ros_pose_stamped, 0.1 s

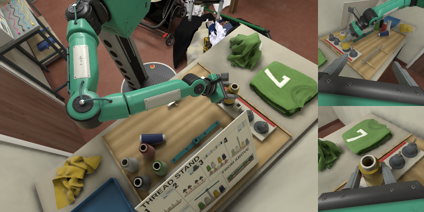R 702 -174 117, 64 51 -58, 62 -79 -2, 47. L 471 40 253, 22 -88 -41, -97 -21 -7, 110. Camera 704 -587 769, -35 30 -89, 86 49 -17
right_pose: {position: {x: 0.7020, y: -0.1742, z: 0.1171}, orientation: {x: -0.841, y: -0.284, z: -0.432, w: 0.159}}
right_gripper: {position: 0.0466}
left_pose: {position: {x: 0.4710, y: 0.0403, z: 0.2529}, orientation: {x: 0.643, y: -0.541, z: 0.439, w: 0.318}}
left_gripper: {position: 0.1100}

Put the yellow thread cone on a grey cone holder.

right_pose: {position: {x: 0.7021, y: -0.1749, z: 0.1039}, orientation: {x: -0.841, y: -0.284, z: -0.432, w: 0.159}}
right_gripper: {position: 0.0366}
left_pose: {position: {x: 0.4710, y: 0.0403, z: 0.2531}, orientation: {x: 0.642, y: -0.541, z: 0.440, w: 0.318}}
